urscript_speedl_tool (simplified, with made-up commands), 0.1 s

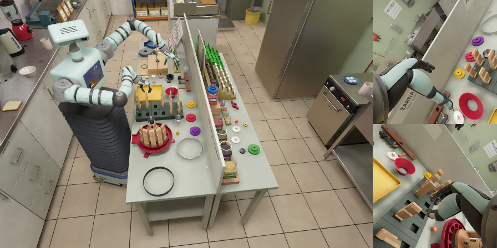R -292 1007 1245, 0 100 -1, 100 0 9, 22, tips 13 22 104, 17 57 105, 4 57 105. L -109 878 1390, 0 100 0, -97 0 24, 81, tips 13 10 103, 18 -89 104, 3 -90 105. Base. Camera 1221, 0 74 67, 100 0 0

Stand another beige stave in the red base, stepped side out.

right: speedl(in_tool([0.053, -0.023, 0.036, 0.00, 0.00, -0.05]), a=5)
right: rq_move(185)
right: set_thumb([0.000, 0.000, 0.000])
right: set_index([0.000, 0.000, 0.000])
right: set_middle([0.000, 0.000, 0.000])
left: speedl(in_tool([0.000, 0.000, 0.000, 0.00, 0.00, 0.00]), a=5)
left: rq_move(0)
left: set_thumb([0.000, 0.000, 0.000])
left: set_index([0.000, 0.000, 0.000])
left: set_middle([0.000, 0.000, 0.000])
set_base([0.000, 0.000, 0.00])
